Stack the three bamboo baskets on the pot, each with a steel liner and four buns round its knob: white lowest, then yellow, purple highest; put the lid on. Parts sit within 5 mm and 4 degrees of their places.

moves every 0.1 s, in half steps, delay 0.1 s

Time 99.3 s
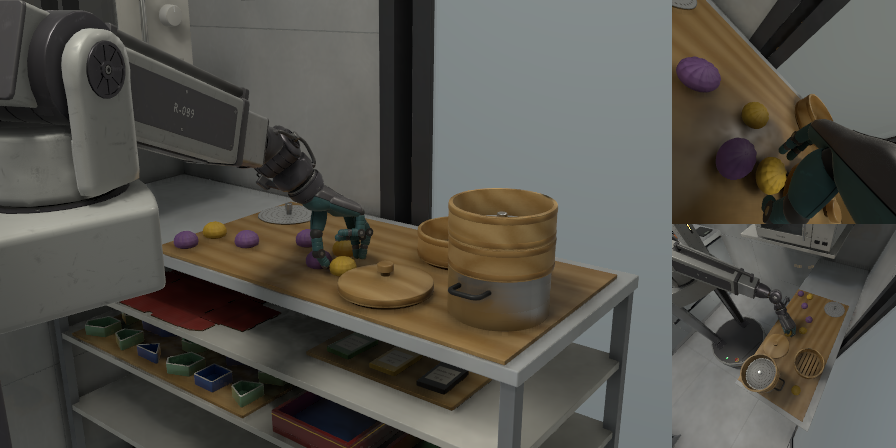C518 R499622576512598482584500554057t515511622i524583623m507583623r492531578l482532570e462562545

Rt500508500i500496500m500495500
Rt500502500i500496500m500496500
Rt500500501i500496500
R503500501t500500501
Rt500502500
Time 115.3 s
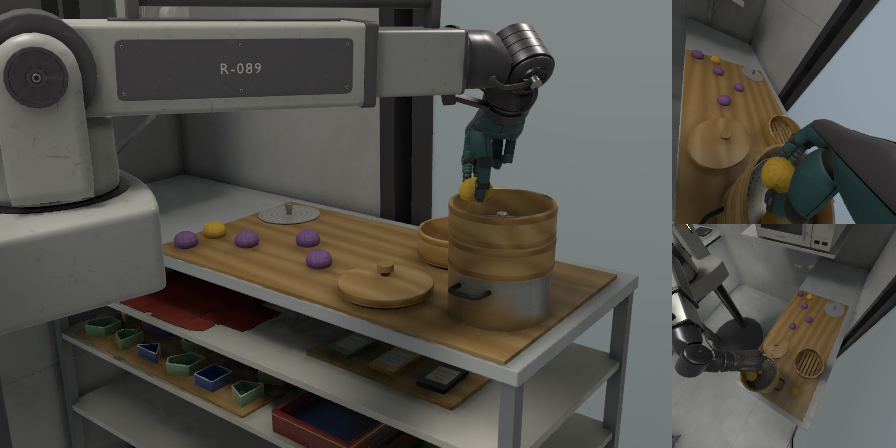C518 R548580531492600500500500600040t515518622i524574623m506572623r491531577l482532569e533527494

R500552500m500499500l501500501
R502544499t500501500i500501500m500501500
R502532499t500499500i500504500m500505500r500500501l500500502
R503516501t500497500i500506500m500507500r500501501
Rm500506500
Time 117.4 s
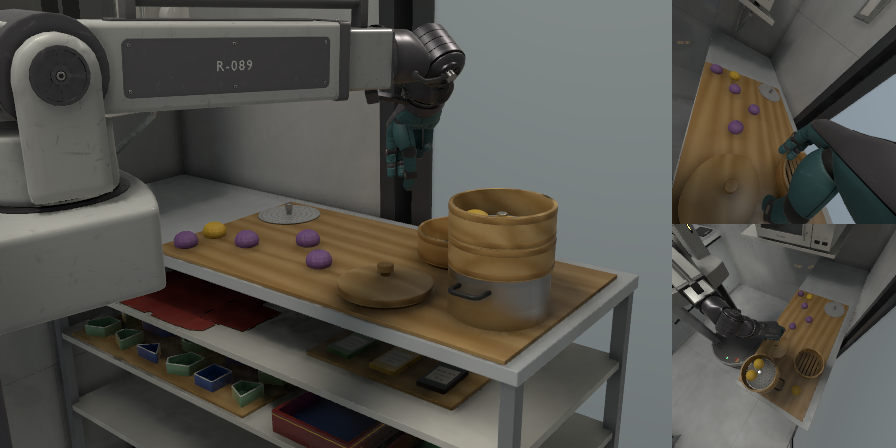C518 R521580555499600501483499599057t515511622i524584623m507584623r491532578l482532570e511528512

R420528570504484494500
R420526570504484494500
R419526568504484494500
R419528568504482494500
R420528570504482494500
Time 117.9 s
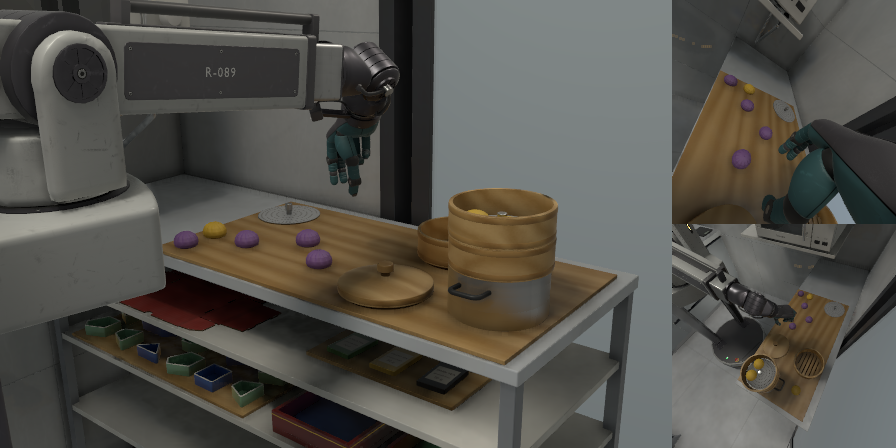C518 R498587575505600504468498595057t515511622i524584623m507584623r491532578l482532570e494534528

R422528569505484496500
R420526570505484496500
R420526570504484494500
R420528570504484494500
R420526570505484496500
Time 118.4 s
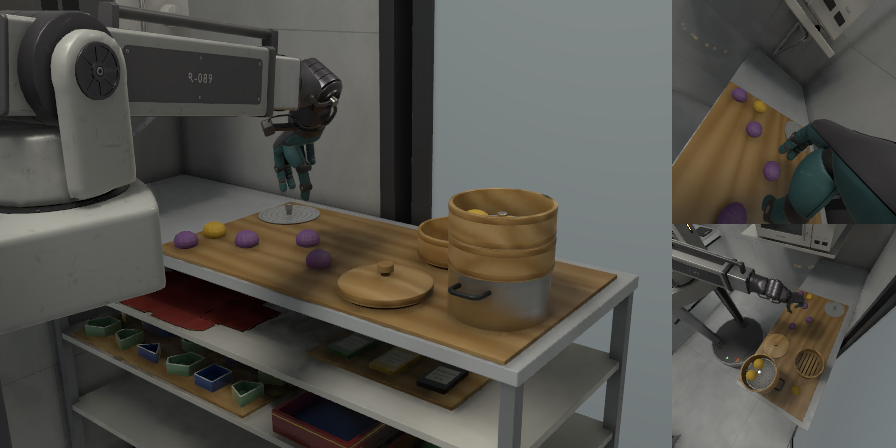C518 R476595594511599507453498588057t515511622i524584623m507584623r491532578l482532570e477540544

R422526569503484497500
R422528569502484495500
R422528569504486494500
R422526569505488496500
R421526572503488497500
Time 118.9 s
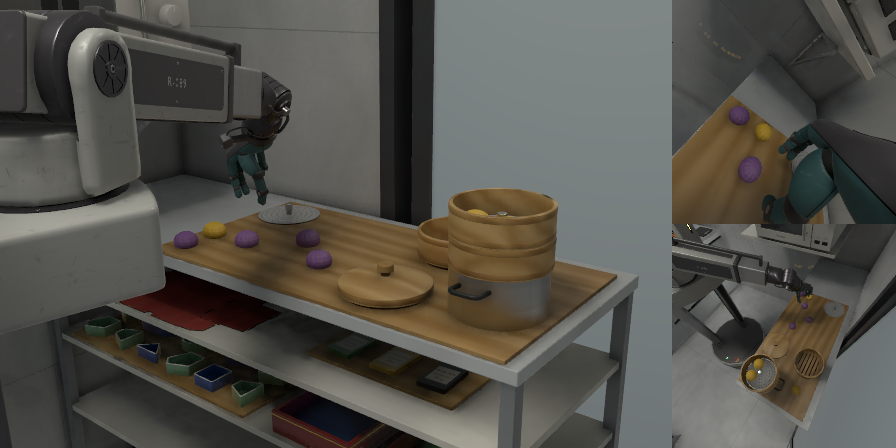C518 R454602613515598511441500581057t515511622i524584623m507584623r491532578l482532570e460546562

R423526571503488497500
R428526564504490498500
R439526554502492499500
R463528535
R483528516
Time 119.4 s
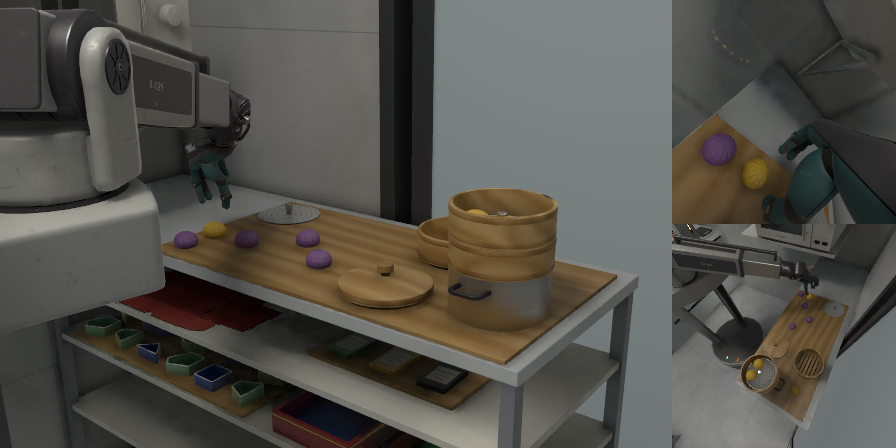C518 R435610630517598514434501575057t515511622i524584623m507584623r491532578l482532570e444553580

R495518504
hold
hold
hold
hold
R507514501
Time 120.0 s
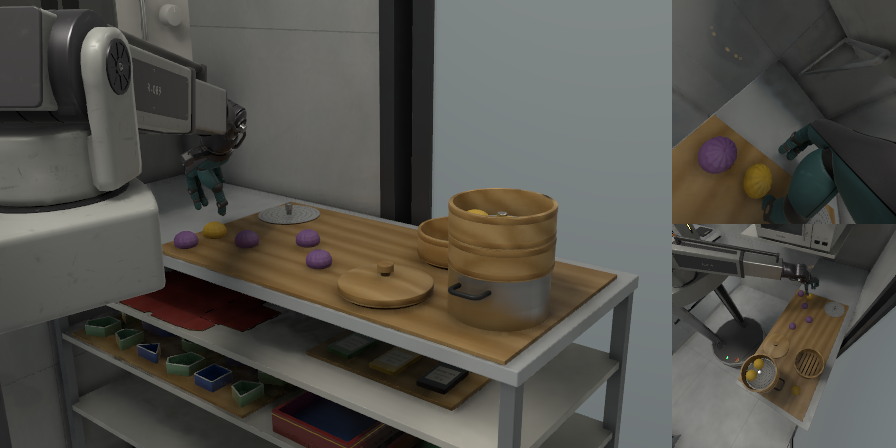C518 R433613631517598514434500575057t515511622i524584623m507584623r491532578l482532570e442556582

R508530503
R507542501
R504544500t500501500m500498500
R504538500t500504500i500497500m500495500
R503526501i500494500
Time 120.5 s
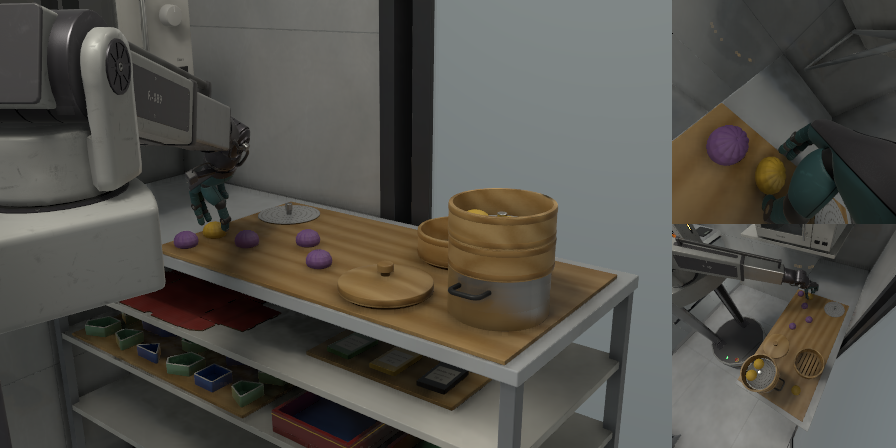C518 R434622632516598514434500575056t514512622i524584623m507583623r491532578l482532570e443564583

R502514499t501504500i500492500m500495500
Ri500498500m500496500
Rt500502500i500498500
Rt500502500i500498500
Rt500503500
R502498499t500499500i500496500
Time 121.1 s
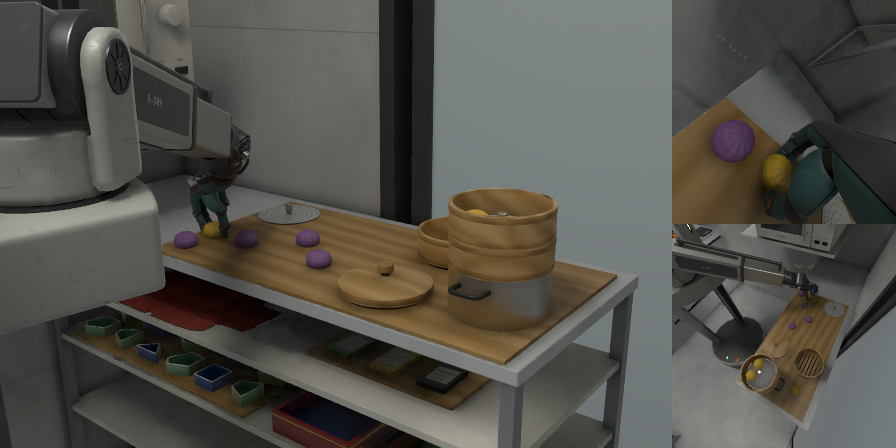C518 R434625632517598514434500575045t515517622i524577623m507577623r491532578l482532570e443567583

Rt500502500i499495500m500497500r500499498l501500499
Rr500499496l501500498
R502490499t500504500i500496500m500497500l501500497
R502480499m500498500r500499496
R502468499i500497500m500498500
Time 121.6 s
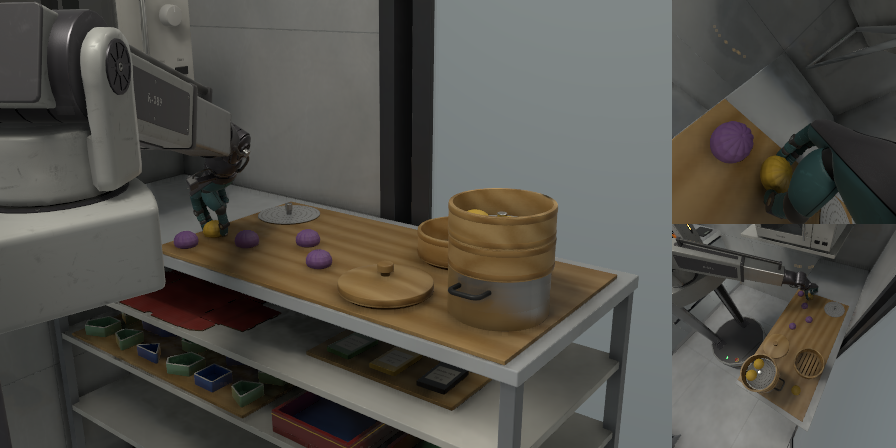C518 R434623632516598514434500575040t515517622i524572623m507574623r492531576l482532568e443566583

R503462501m500498500r500500499
R503464501t500503500i500497500m500498500l501500501
R502474499i500497499
R502486499m500498499r500500501
Rt500503499i500497499l500500502
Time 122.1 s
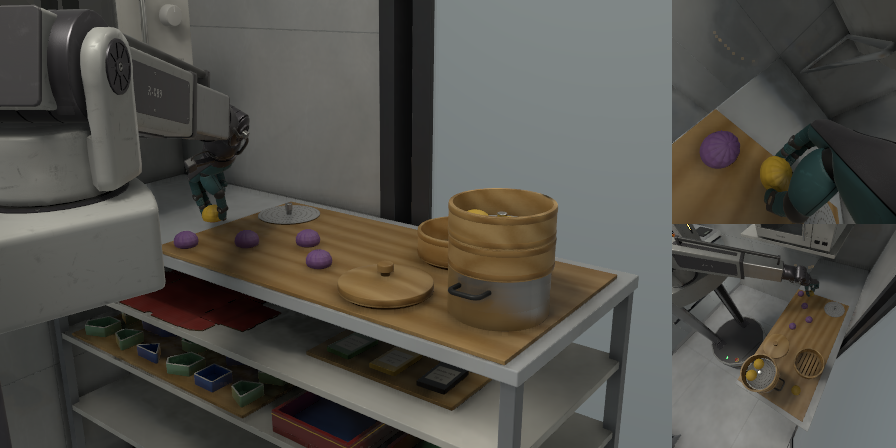C518 R434615632517598514434500575037t515518622i524570623m507572623r492531575l482532567e443559582

Rm500498500
hold
hold
hold
hold
hold
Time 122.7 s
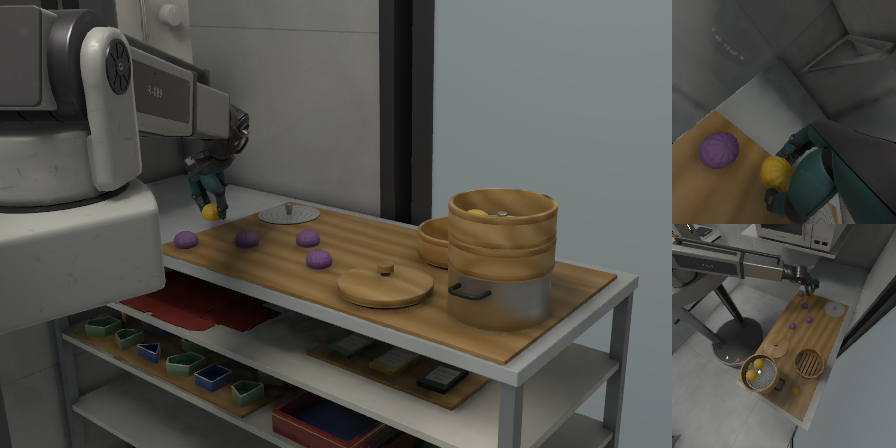C518 R434615632517598514434500575036t515519622i524569623m507571623r492531576l482531569e443558582

hold
R518492487500502500500
R538484473
R556476459500504500500
R570472450500506500500
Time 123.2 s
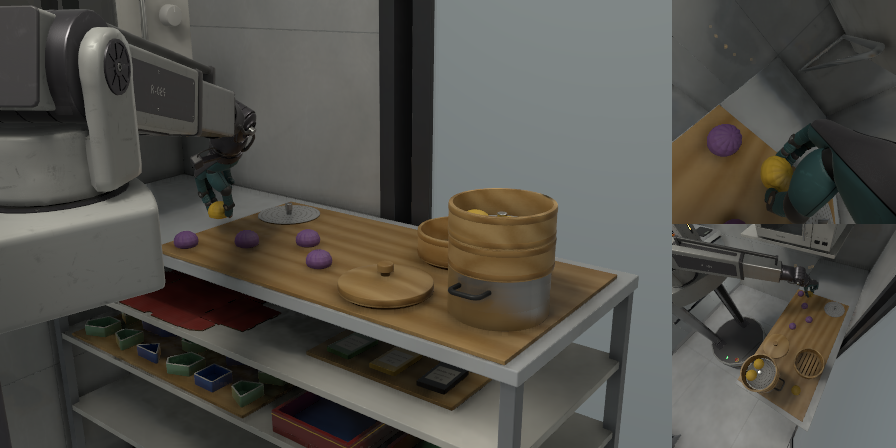C518 R439613628517598514435500576036t515519622i524569623m507571623r492531576l482531569e446557580

R580470443500506500500
R585470441500506500500
R584468439500508500500
R584466439500510500500
R584466439498510501500
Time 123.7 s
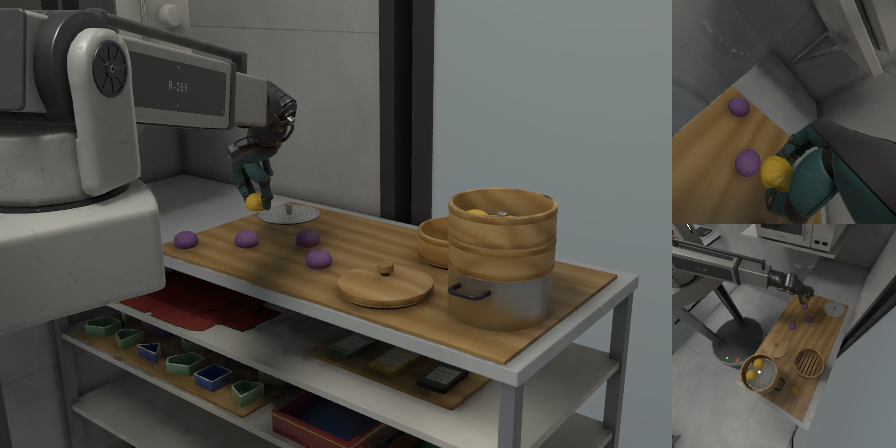C518 R461604612517598514440499580036t515519622i524569623m506571623r492531576l482531569e462550564

R586468438497510499500
R586468438499510498500
R586468438499510498500
R585468441499510498500
R585466441498510501500
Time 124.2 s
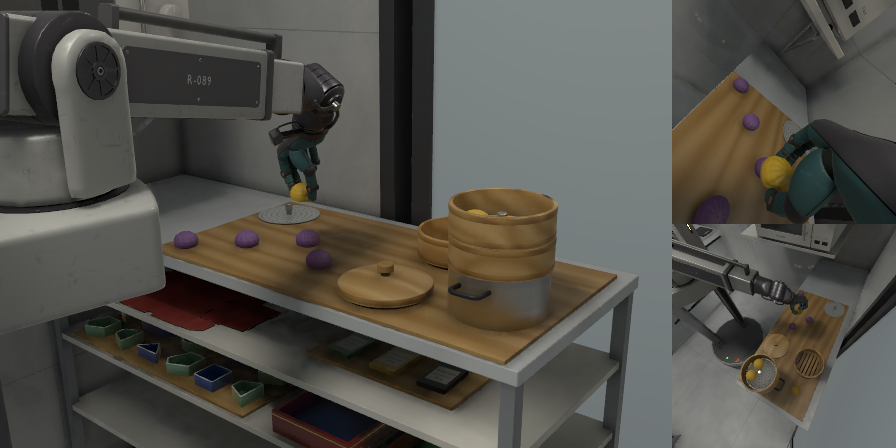C518 R484595595519598512448500585036t515519622i524569623m506571623r492531576l482531569e478542548

R587466440498510501500
R584468439499510498500
R584468439499512498500
R586468438500512500500
R587468440500510500500
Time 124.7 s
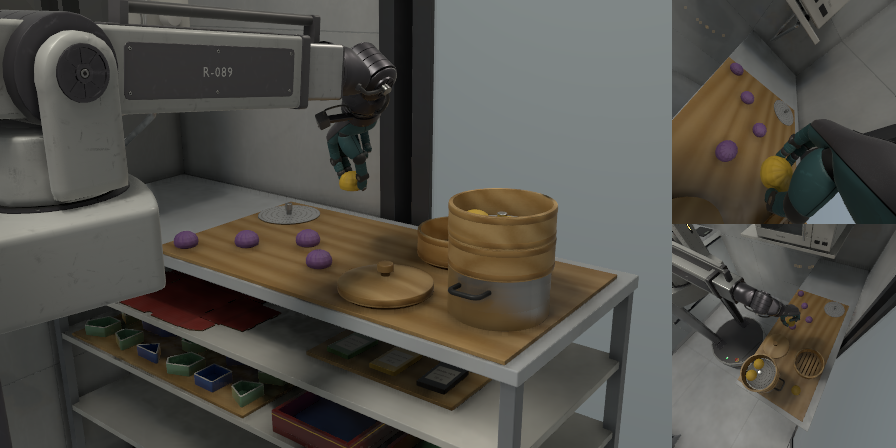C518 R506586578520598510457499590036t515519622i524569623m506571623r492531576l482531569e494535533

R587468440497510499500
R585468441497512499500
R584466439499512498500
R584468439500510500500
R586468438498510501500
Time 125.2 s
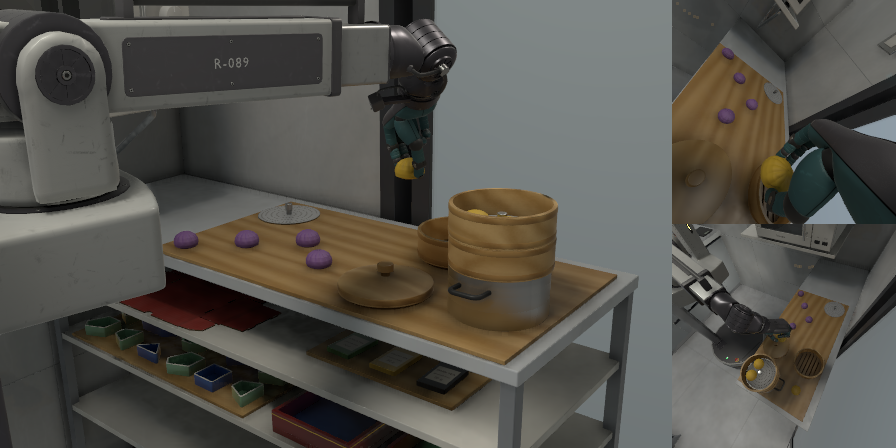C518 R529577561521598508466499594036t515519622i524569623m506571623r492531576l482531569e510527519

R587468440497510499500
R585468441499510498500
R584468439500508500500
R584470439500508500500
R585474441499508498500
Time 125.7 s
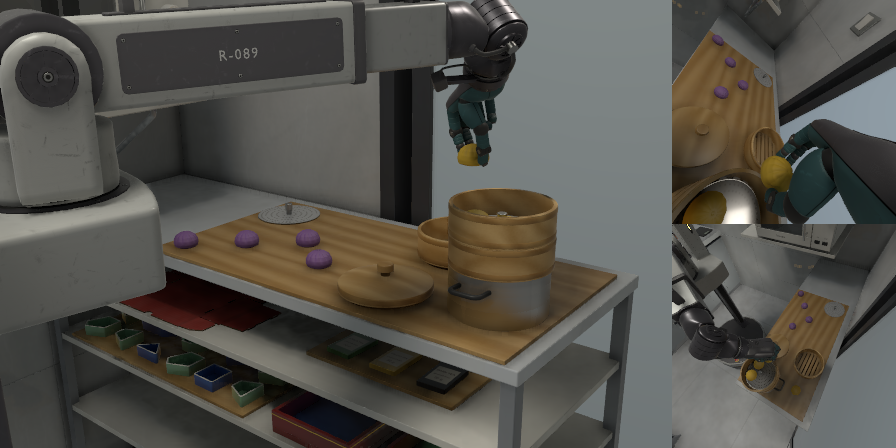C518 R552568544521598506474499597036t515519622i524569623m506571623r492531576l482531569e529520506

R581488443497508499500
R565520455498506501500
R543550469500506500500
R522554485
R507540497499502498500
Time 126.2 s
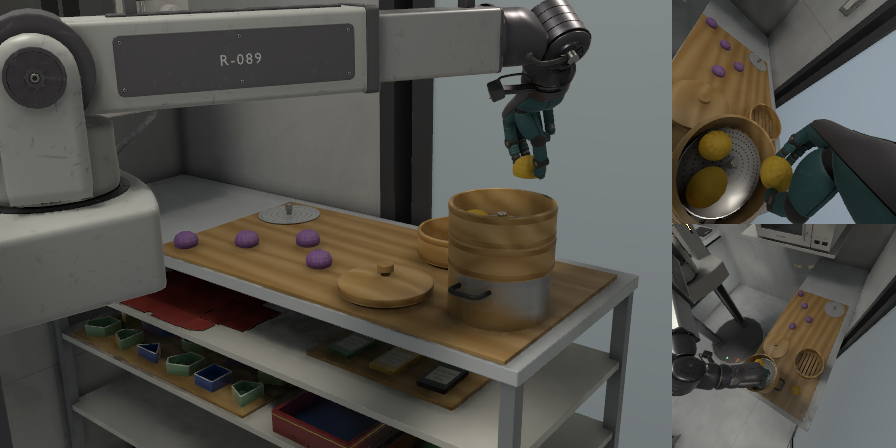C518 R569573532521598505481499598036t515519622i524569623m506571623r492531576l482531569e544521496

R500522500
R500506500
hold
hold
hold
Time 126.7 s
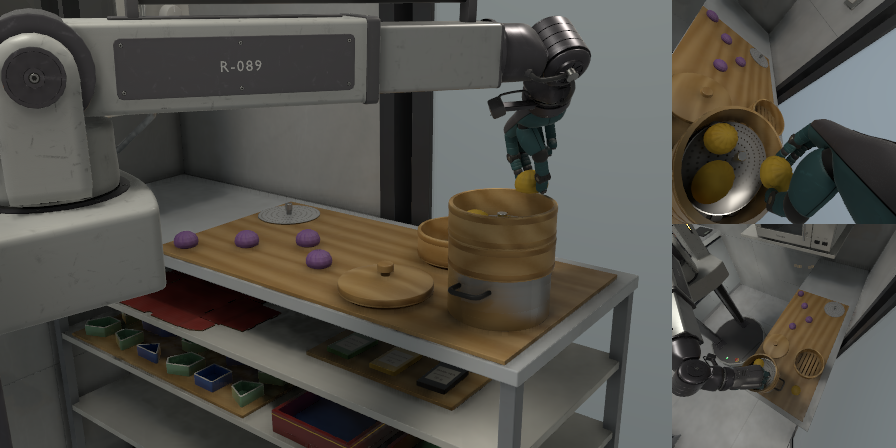C518 R570577532522598504481500598036t515519622i524569623m506571623r492531576l482531569e544526495

hold
hold
R501518502
R499538503
R499548503
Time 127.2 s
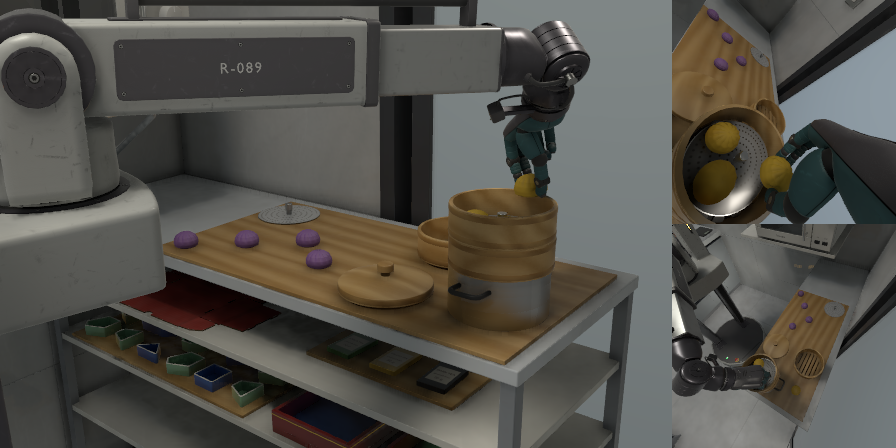C518 R569579532522598504481500598036t515519622i524569623m506570623r492531576l482531569e544527495

R500550500r499500500
R500546500t500501500i500501500m500502500r500500501l500501501
R502534499t500498500i500507500m500506500l500501502
R502518499t500496500i499510500m500509500r500501501
Ri499509500
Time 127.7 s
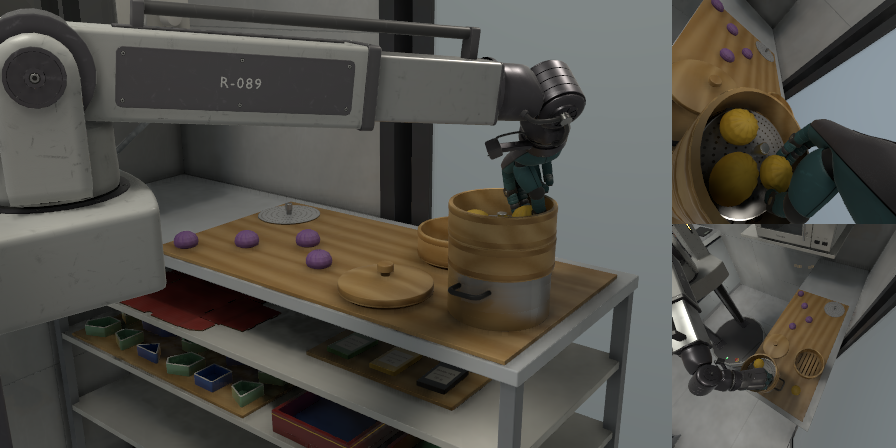C518 R569591532522598504481500598042t515517622i524574623m507574623r492531577l482532570e544537496

hold
Ri500502500
hold
R500494500
R496474500
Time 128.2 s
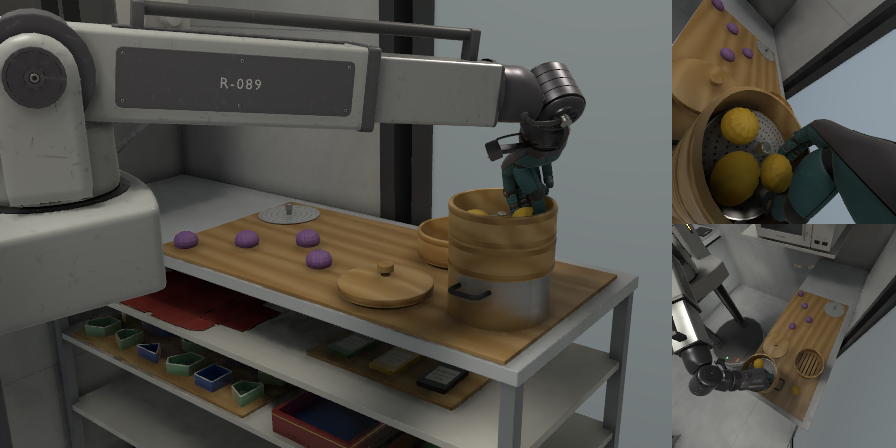C518 R569591532522598504481500598050t515515622i524580623m507580623r491532578l482532570e544538496

R491454500500504500500t500498500i500502500m500502500
R492436502501510502500t500496500i500504500m500504500
R496432506503518501500i500503500
R507442519503528503500
R515458533505534502500
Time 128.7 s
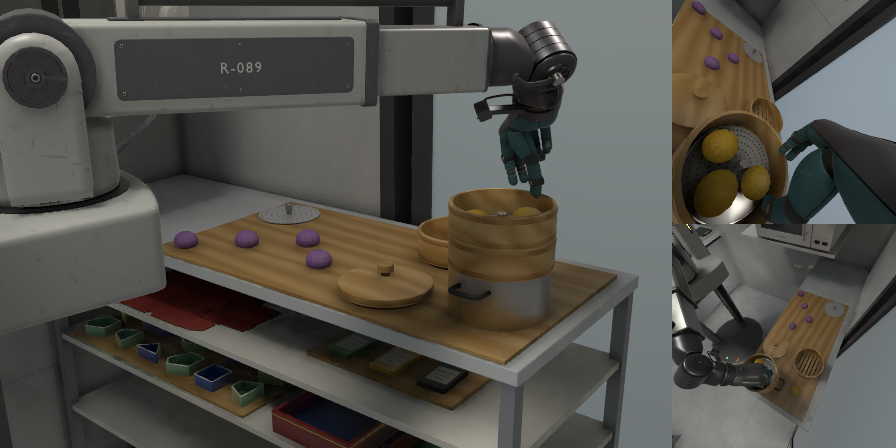C518 R568576533522598503491499600057t515512622i524584623m507583623r491532578l482532570e540527495

R521478541505536502500
R523492545505538502500
R523502545505536502500
R521506541505536502500
R518506540505538502500
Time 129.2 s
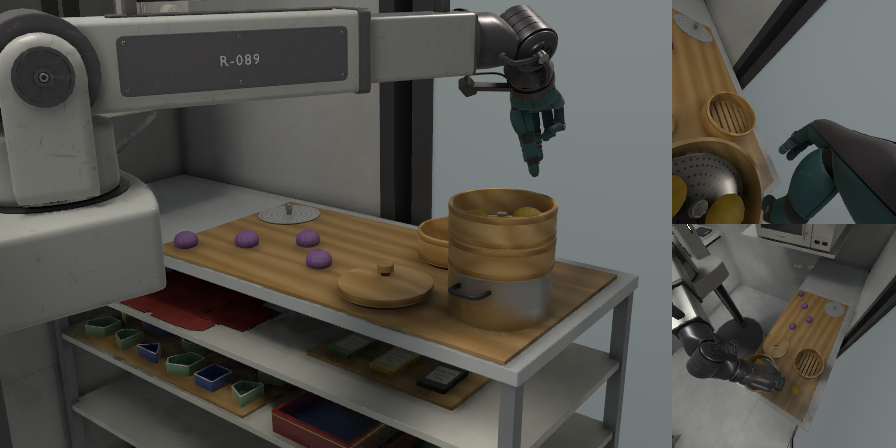C518 R573572544519598501526494596057t515511622i524584623m507584623r491532578l482532570e538523505

R518504540505538502500
R520504539505536502500
R519506537505536502500
R519510535504538500500
R517512536504538500500
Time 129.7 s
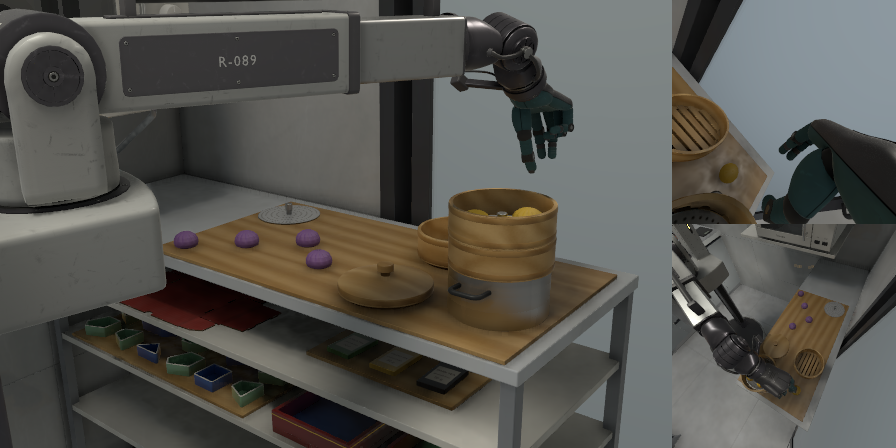C518 R578574555517599499558491581057t515511622i524584623m507584623r491532578l482532570e535525517

R518516534505538502500
R516520530505536502500
R513524529505536502500
R514526525505538502500
R512530521505538502500
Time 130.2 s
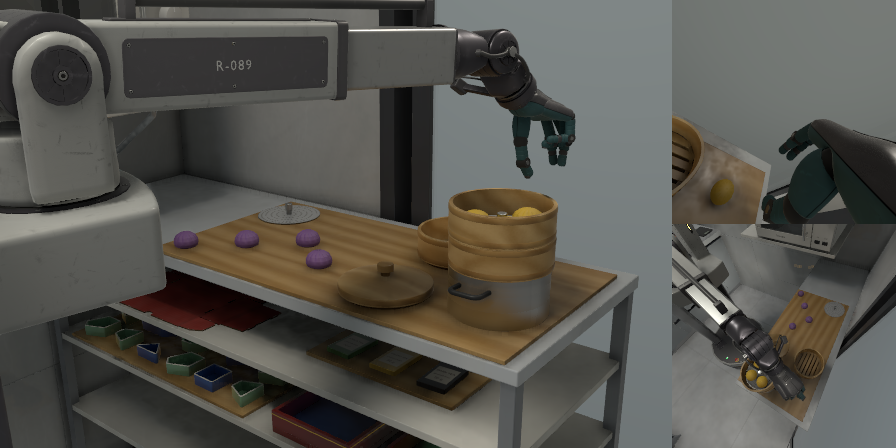C518 R582579564514599498583489555057t515511622i524584623m507584623r491532578l482532570e534530531

R509536516505538502500
R506538513505538502500
R506540508505536502500
R505542506505536502500
R503544503505538502500
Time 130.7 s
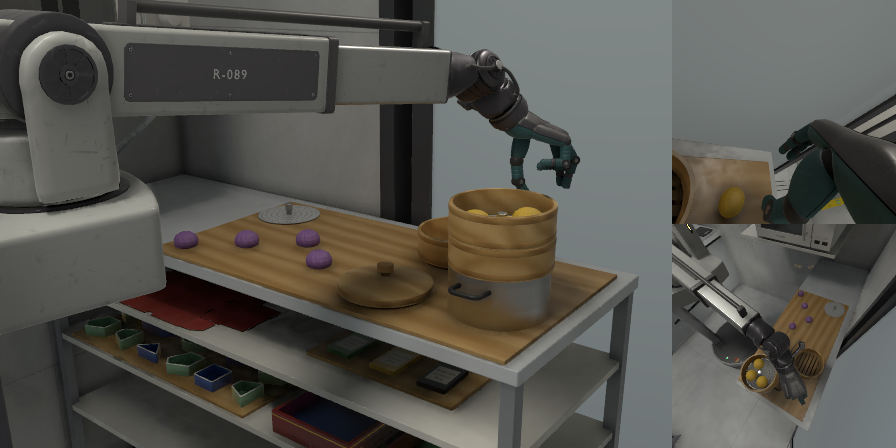C518 R584589567511599498597489523057t515511622i524584623m507584623r491532578l482532570e533538542

R503546501505538502500
R500548500505538502500
R500550500503538503500
R502552499503536503500
R502550499505532502500
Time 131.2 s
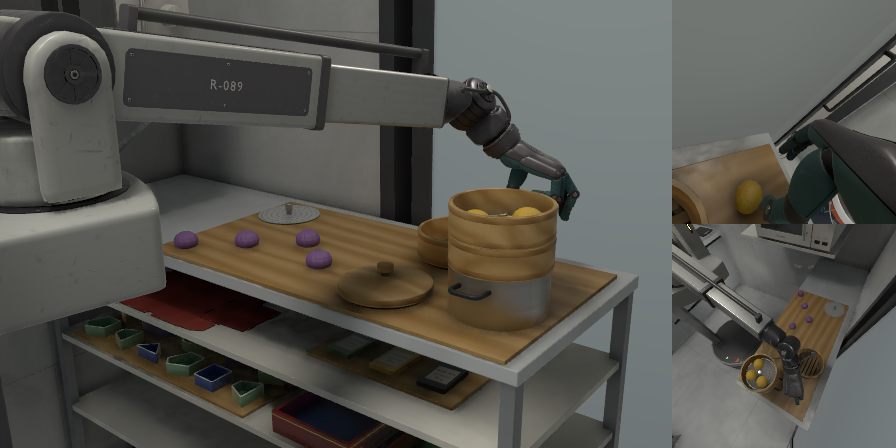C518 R584602568509600499599491486057t515511622i524584623m507584623r491532578l482532570e533549551

R502546499503528503500
R502536499503520503500
R502526499501512502500
R502512499500506500500
hold
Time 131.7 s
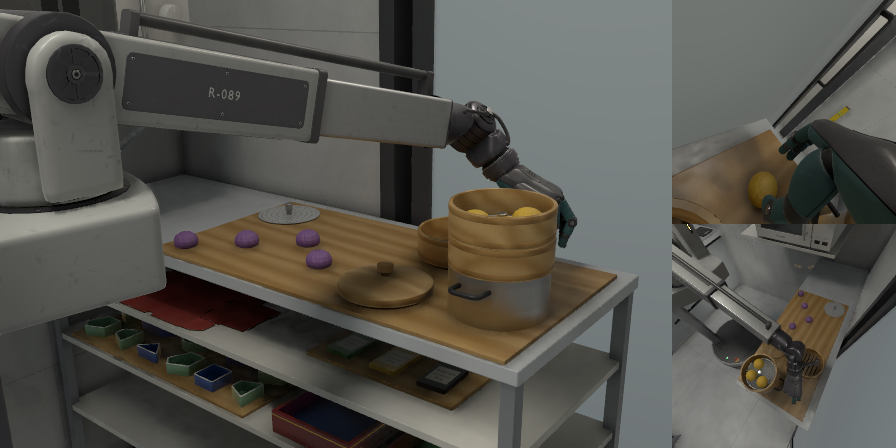C518 R584612568508600500594493467057t515511622i524584623m507584623r491532578l482532570e535558557

hold
R496514495
R492530493
R495542494
R499546498t500501500i500498500m500498500
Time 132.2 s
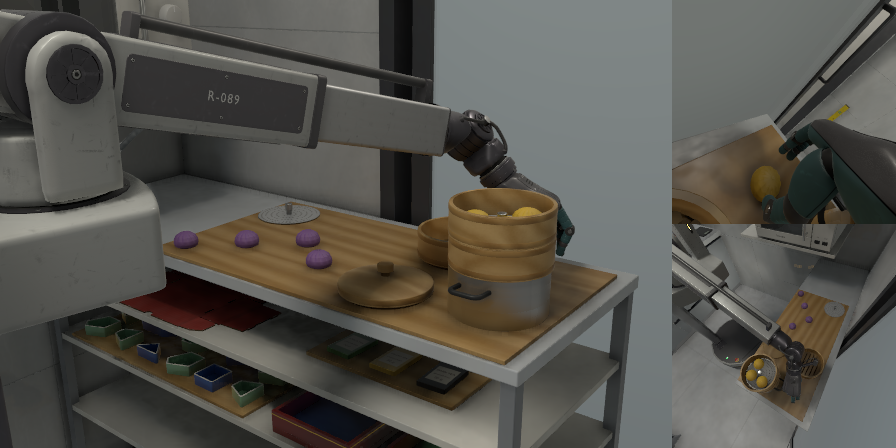C518 R583617567508600500594493467057t515511622i524584623m507584623r491532578l482532570e534561556

R500540500t500505500i500495500m500495500
R500528500i500495500m500494500
R502514499i500495500m500494500
R502502499t500502500i500496500
hold
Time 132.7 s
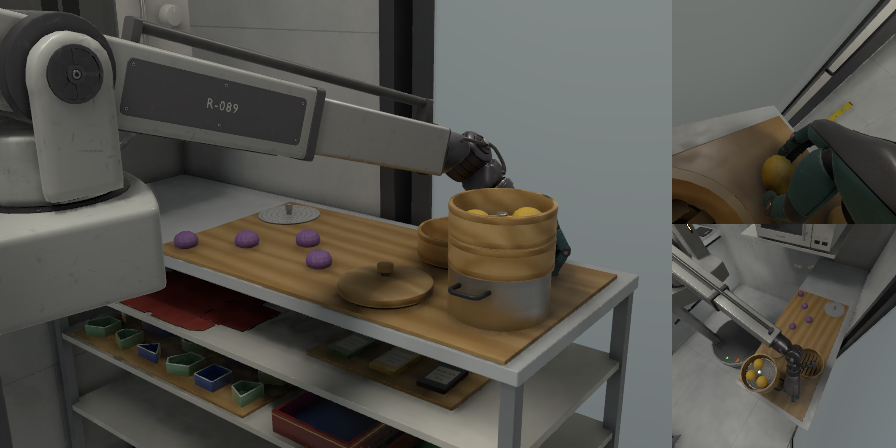C518 R583625567508600500594493467046t515516622i524578623m507577623r491532578l482532570e534569556

R502500499t500502500
Rt500503500
Rt500499500m500498500
Rt500502499i500498500m500497499r500499498l501500499
Ri500497500m500496499r500499497l501500498
R500490500r500499496l501499497
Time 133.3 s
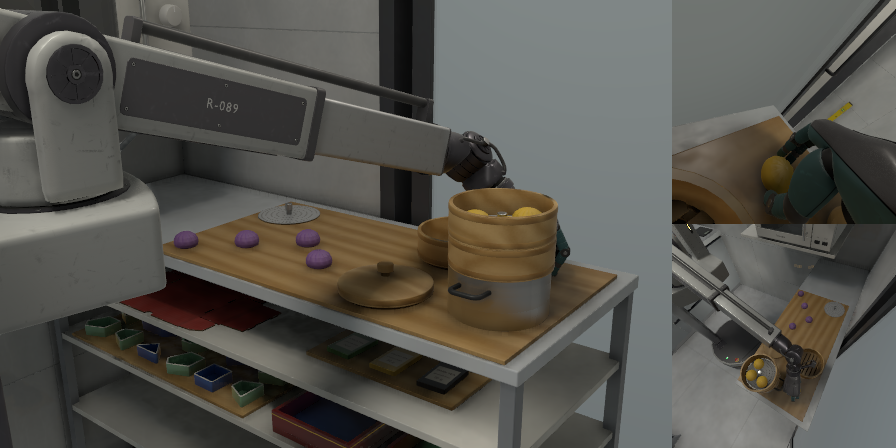C518 R583625567508600500594493467043t515517622i524575623m507575623r491531577l482532570e534569556

R500480500t500502500r500499496
R502468499t500502500l501500498
R502462499i500499500m500498500
R501466497t500503500
R500474500t500502500
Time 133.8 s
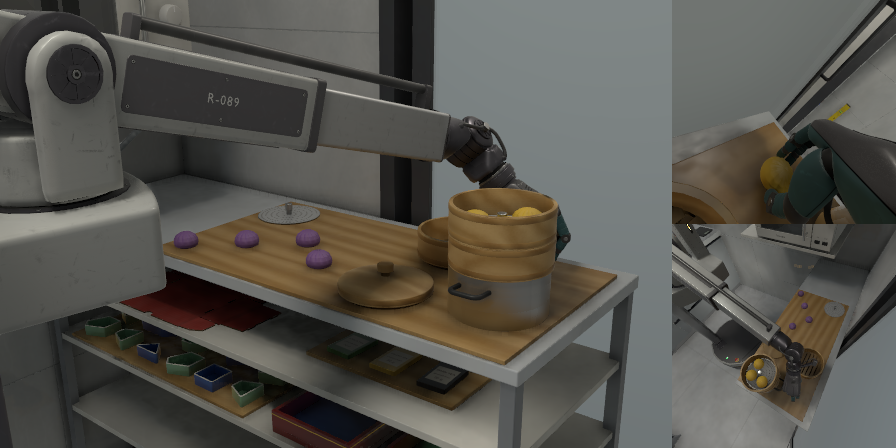C518 R583617567508600500594493467040t515518622i524574623m507573623r492530574l482532566e534564556

R500486500i500499500l501500501
Rr500500501
Rl500500502
R502500499
Rr500500501
Rt500501500l501501502
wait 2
Rl500500501
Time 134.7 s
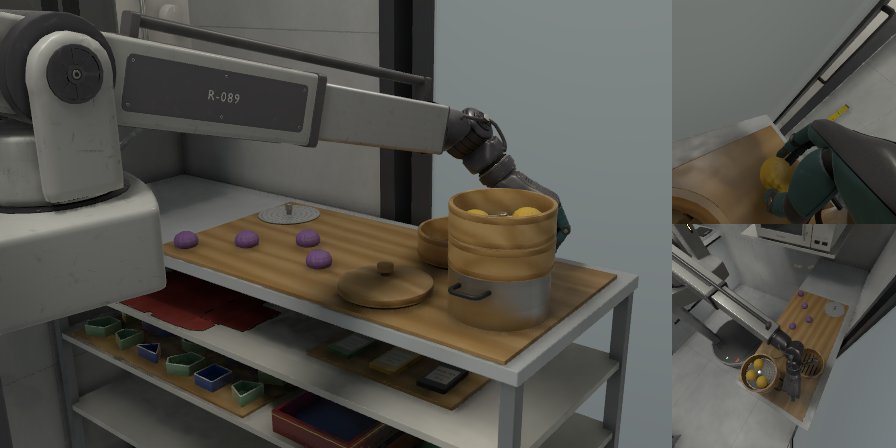C518 R583615567508600500594493467040t515518622i524573623m507573623r492531576l482532568e534561556

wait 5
Rr499500500
R502496499
R504478498500498500500
R507456497500496500500
R508432494500492500500
R507414490500490500500
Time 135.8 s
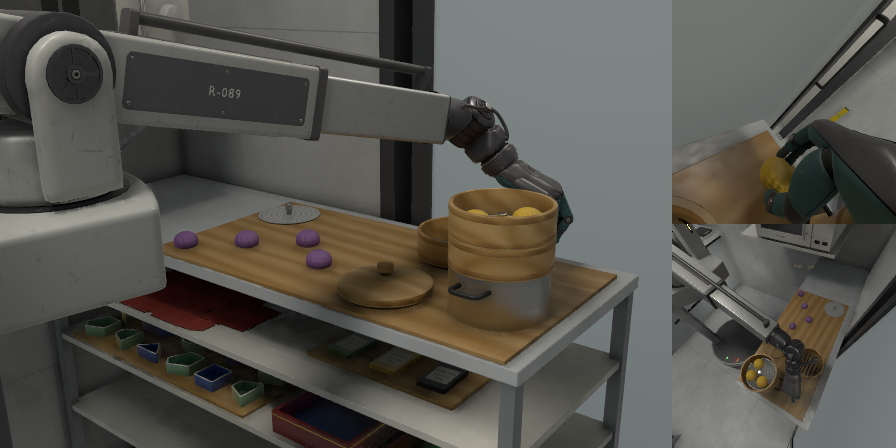C518 R584608566508600501595493469040t515518622i524573623m507573623r491531577l482532569e534556555

R498404486501488502500
R488402479500484500500
R478404471500484500500
R470410463500484500500
R458418458500482500500
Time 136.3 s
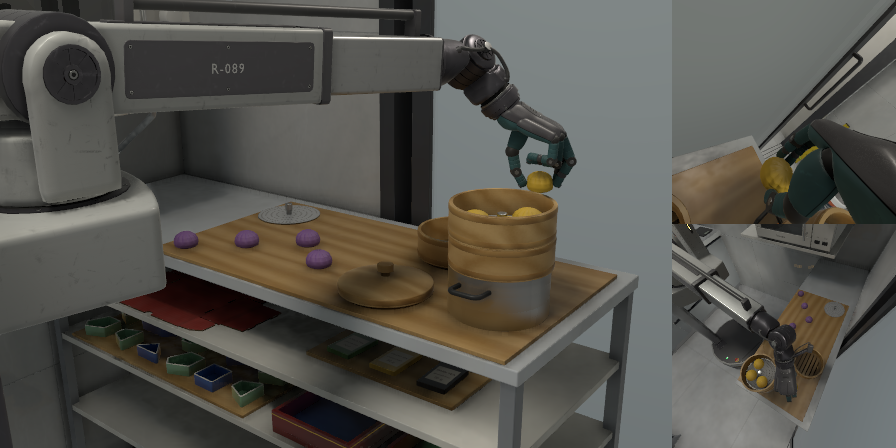C518 R580582561507600502598493482040t515518622i524573623m507573623r491531577l482532569e531534547

R450424453500482500500
R443430449500482500500
R438442447500484500500
R437472445501486502500
R442508450499486503500
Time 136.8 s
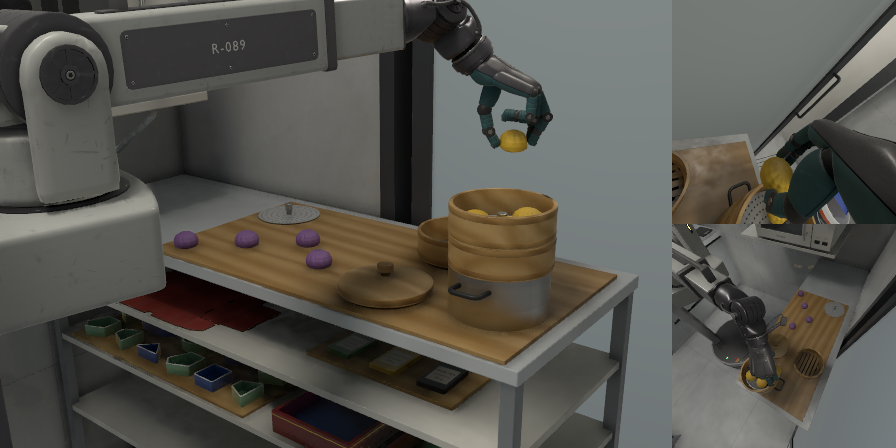C518 R565563548508600503600492498040t515518622i524573623m507573623r491531577l482532569e516517529

R463542468498488501500
R487564486500490500500
R498560496501494502500
R502540499501496502500
R503518501500498500500
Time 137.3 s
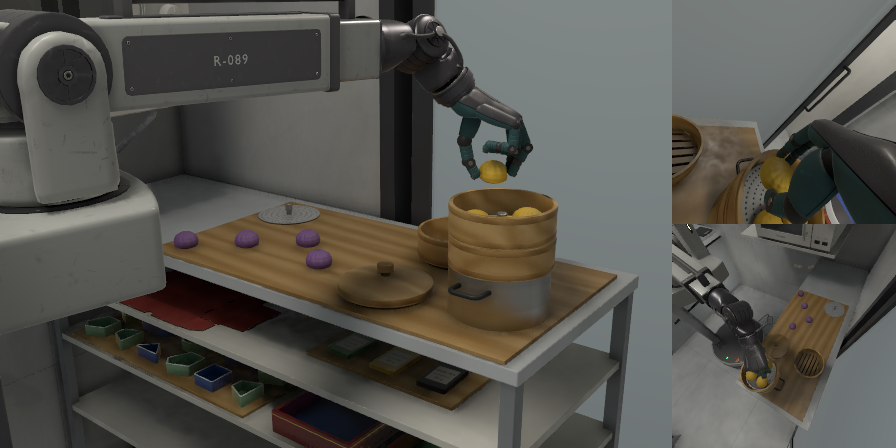C518 R558575542507600504599493507040t515518622i524573623m507573623r491531577l482532569e507525519

hold
R502500499
hold
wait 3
R502518499
R502536499
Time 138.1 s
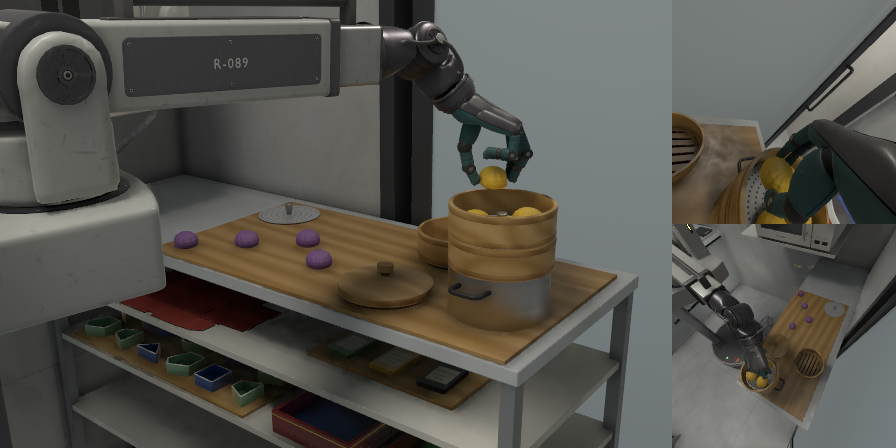C518 R558577541507600504599493508040t515518622i524573623m507573623r491531577l482532569e507527519

R502548499
R502552499
R502544499t500501500i500501500m500501500
R502532499t500499500i500504500m500504500r500501501l501501501
R502518499t500498500i500506500m500507500l500501502
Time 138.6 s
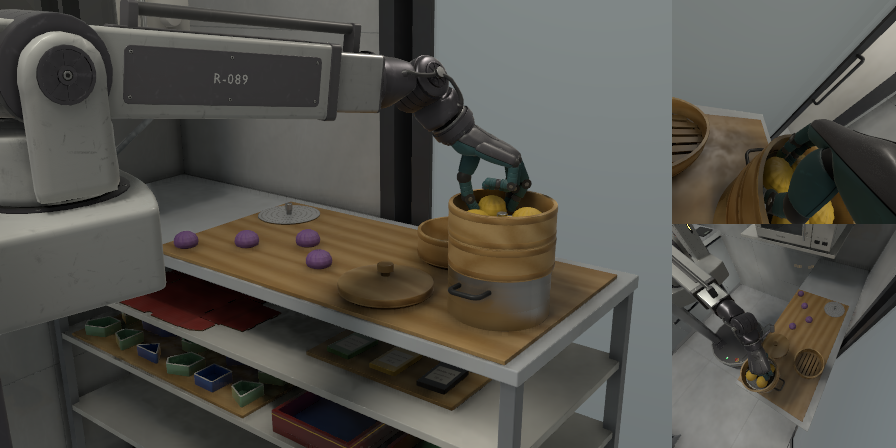C518 R558589541507600504599493508041t515517622i524574623m507573623r491531577l482532569e508537519

hold
Rm500504500
Rm500501500
hold
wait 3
R500482500
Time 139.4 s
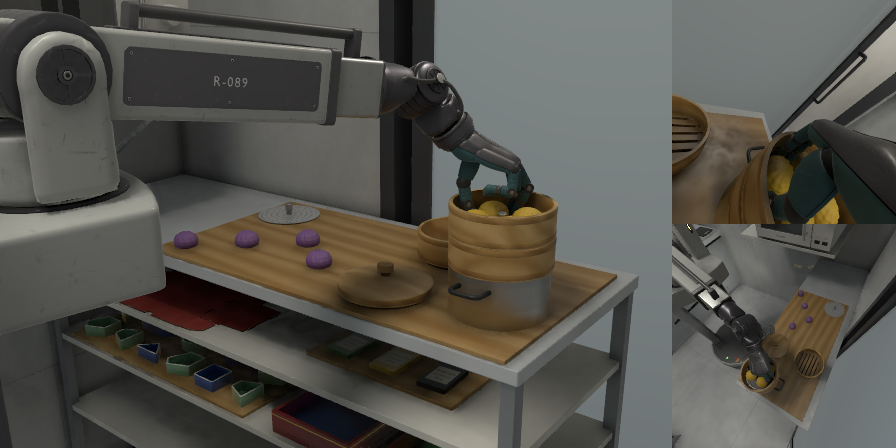C518 R558591541507600504599493508049t515515622i524579623m507580623r491532578l481532570e508539519

R499464498
R499452498
R499448498
R499454498
R500468500
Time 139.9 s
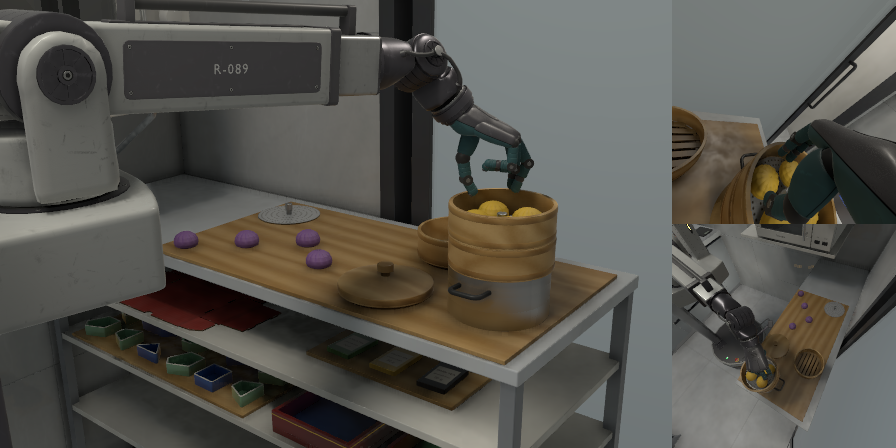C518 R557579541507600504599493508049t515515622i524579623m507580623r491532578l481532570e507531518

R502484499
hold
hold
R503500501
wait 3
Rt500499500i500503500
Rt500492502i499509500m499505501r500502509l501501503
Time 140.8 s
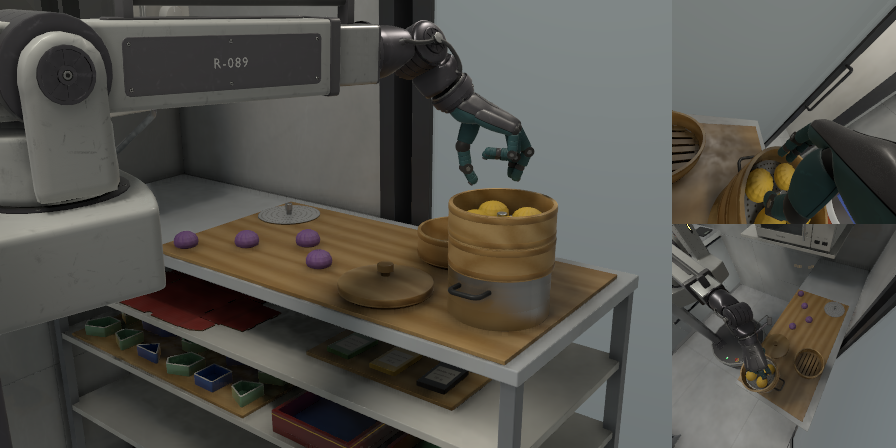C518 R557576541507600504599493508049t515515622i524579623m507580623r491532578l481532570e507527518

Rt500483501i499517498m499514501r498515530l499505516
Rt500479500i498520496m498521500r496546542l494529533
Rt500482498i498515496m498520499r496563532l490558528
Rr499552514l492558513
Rt500495499r500534499l495539498
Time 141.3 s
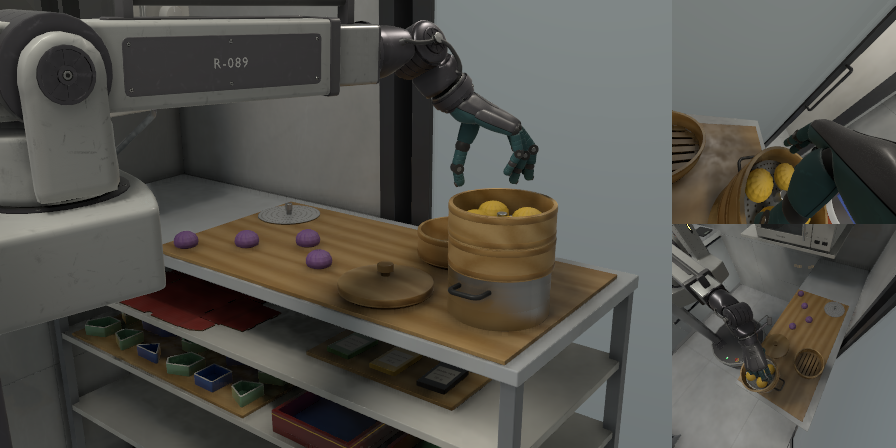C518 R557576541507600504599493508093t515493622i521602620m504602623r487582622l474572606e507527518

Rl499518494
Rt500502500i500499500m500499500r500506498l500504499
R500490504t500506500i500496501m500495500r500497499l501497501
R495474513t500509500i500493502m500492500r500493500l501493503
R487480534t500511500i500491502m500490500r500490500l501492503
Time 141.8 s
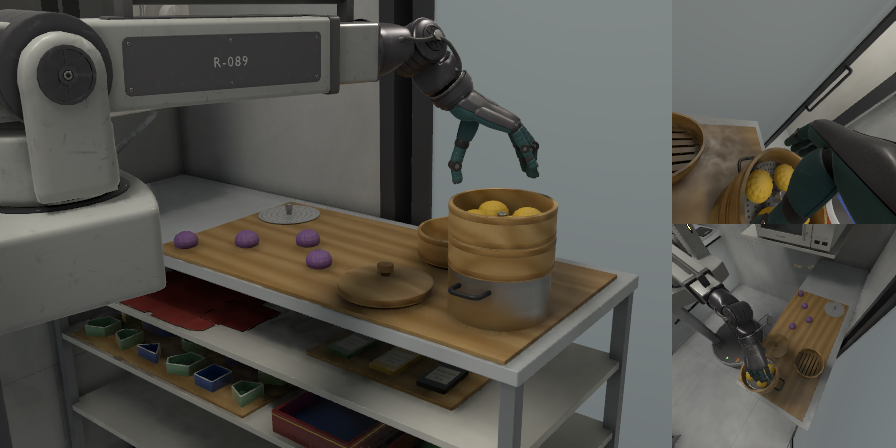C518 R557575542507600504599493508092t515494622i521600620m504602623r488601620l472596602e507526518

R477500561498498501500t500511500m500489500r500490500l500495502
R471514580t500511500i500494501m500489500r500489500l500495502
R468518588t500511500i500493501m500489500r500489500l500495502
R467520590t500508500i500491501m500489500r500489500l500494502
R465522591500498500500t500507500i500490501m500489500r500489500l500492502
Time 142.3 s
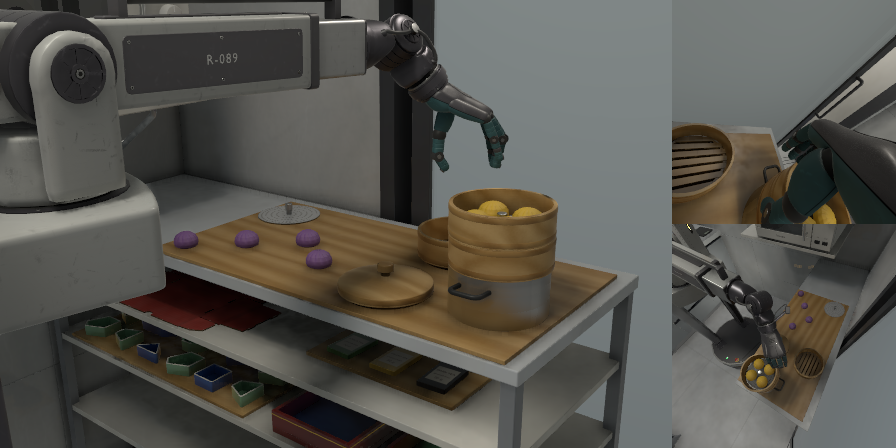C518 R549576561507600503599493509062t515510622i521589622m504585623r488585620l472586605e502526533

R466520588498498501500t500505500i500489501m500489500r500489500l500491502
R466520588498498501500t500505500i500489500m500489500r500489500l500490502
R468528588t500505500i500489500m500495500r500494500l500490501
R468540583500498500500t500506500i500495500m500495500r500496500l500495500
R475556569t500507500i500495500l501497500
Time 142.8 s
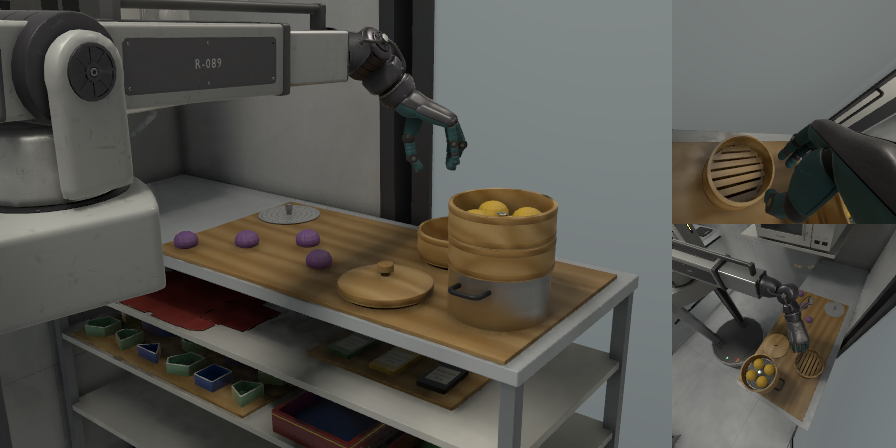C518 R540583585507600501599493510038t515519622i521572623m504571623r488570620l472572608e495531556

R480572553t500504500i500498500m500499500
R488578532t500502499i500494499m500497499
R496574515500498500500t500501500i500498500m500499500
R499558503i500501500m499500500
R500542500t500505499i500499500m499500500
